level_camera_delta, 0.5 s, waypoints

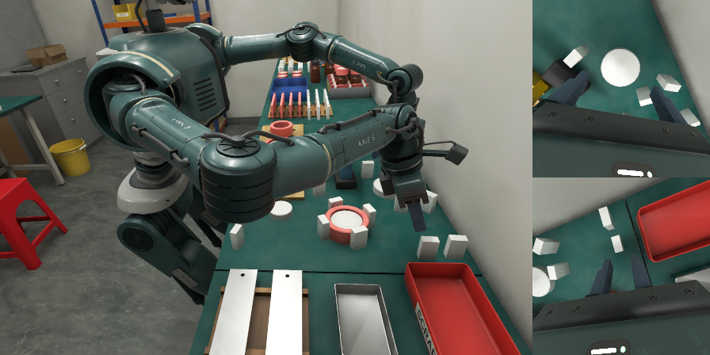R 262 408 470, 33 94 -9, -22 -1 -98, 30. L 301 416 715, 1 100 -2, 57 -2 -82, 102. Base. Camera 513, -4 52 85, 100 8 0

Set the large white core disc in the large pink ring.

R500500500 L501579502500500499500
